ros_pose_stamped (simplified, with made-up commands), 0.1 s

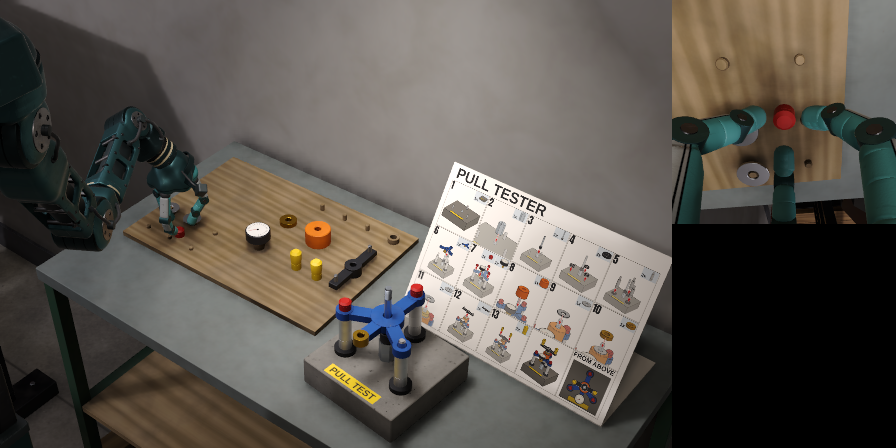R 517 176 49, 0 0 -100, -80 61 0, 34, tips 0 -26 153, 22 13 153, -22 13 152. Base. Camera -565 -1063 1271, 63 49 -61, 61 -80 -1
pose: {position: {x: 0.5168, y: 0.1755, z: 0.0491}, orientation: {x: 0.444, y: -0.896, z: 0.000, w: 0.000}}
gripper: {position: 0.0342}
thumb: {thumb_x: 0.0000, thumb_y: -0.0257, thumb_z: 0.1527}
index: {index_x: 0.0220, index_y: 0.0127, index_z: 0.1525}
middle: {middle_x: -0.0217, middle_y: 0.0125, middle_z: 0.1523}
base: {forward: 0.0000, left: 0.0000, turn_left: 0.000}

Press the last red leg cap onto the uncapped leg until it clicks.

pose: {position: {x: 0.5170, y: 0.1758, z: 0.0333}, orientation: {x: 0.439, y: -0.899, z: 0.000, w: 0.000}}
thumb: {thumb_x: 0.0000, thumb_y: -0.0253, thumb_z: 0.1528}
index: {index_x: 0.0224, index_y: 0.0126, index_z: 0.1526}
middle: {middle_x: -0.0221, middle_y: 0.0123, middle_z: 0.1523}
base: {forward: 0.0000, left: 0.0000, turn_left: -0.001}
